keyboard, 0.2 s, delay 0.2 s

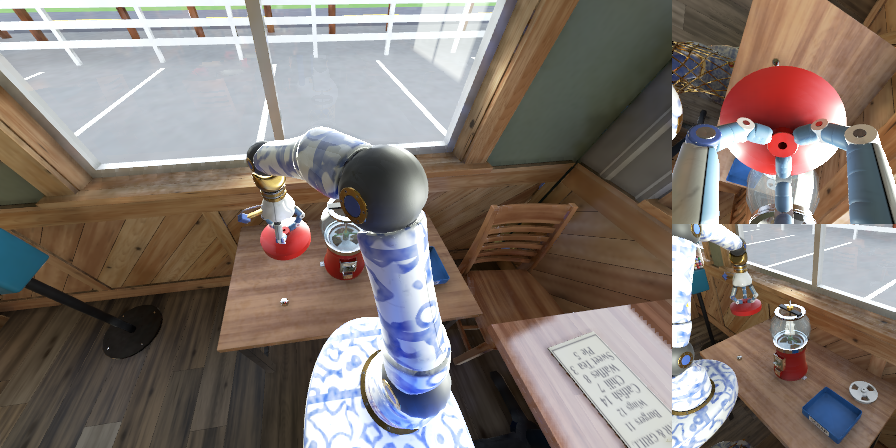R -154 520 424, 0 100 0, -6 0 100, 26, tips 0 -22 131, 17 10 131, -18 10 131. Base. Head -7 49. Camera 883, 0 75 66, 100 0 0

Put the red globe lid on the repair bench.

> a31 f30 s21 q4 x15
